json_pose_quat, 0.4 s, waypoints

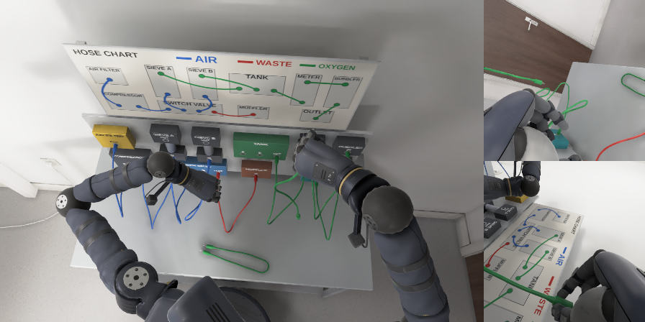R 477 -31 803, 82 29 -49, -34 94 -1, 0, tips 15 37 123, 16 58 126, 7 45 63, -10 42 56, -22 41 51. L 409 208 369, 35 -6 -93, 12 99 -2, 21, tips 15 -22 124, 16 -72 126, 6 -43 74, -10 -40 66, -22 -39 59. Base. Camera 116 -62 1442, 37 20 -91, 46 -89 -1
{"right": {"position": [0.477, -0.031, 0.803], "rotation": [0.496, -0.151, 0.851, 0.083], "gripper": 0.000, "thumb": [0.015, 0.037, 0.123], "index": [0.016, 0.058, 0.126], "middle": [0.007, 0.045, 0.063], "ring": [-0.010, 0.042, 0.056], "little": [-0.022, 0.041, 0.051]}, "left": {"position": [0.409, 0.208, 0.369], "rotation": [0.179, 0.055, 0.982, -0.020], "gripper": 0.021, "thumb": [0.015, -0.022, 0.124], "index": [0.016, -0.072, 0.126], "middle": [0.006, -0.043, 0.074], "ring": [-0.010, -0.040, 0.066], "little": [-0.022, -0.039, 0.059]}, "base": [0.000, 0.000, 0.000]}

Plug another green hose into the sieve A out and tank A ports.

{"right": {"position": [0.479, -0.032, 0.802], "rotation": [0.496, -0.151, 0.851, 0.084], "gripper": 0.001, "thumb": [0.019, 0.065, 0.110], "index": [0.022, 0.029, 0.111], "ring": [-0.011, 0.043, 0.056], "little": [-0.021, 0.041, 0.051]}, "left": {"position": [0.446, 0.122, 0.361], "rotation": [0.005, -0.094, 0.995, -0.035], "gripper": 0.020, "index": [0.015, -0.072, 0.126], "middle": [0.006, -0.044, 0.074], "little": [-0.021, -0.039, 0.059]}, "base": [0.000, 0.000, 0.001]}
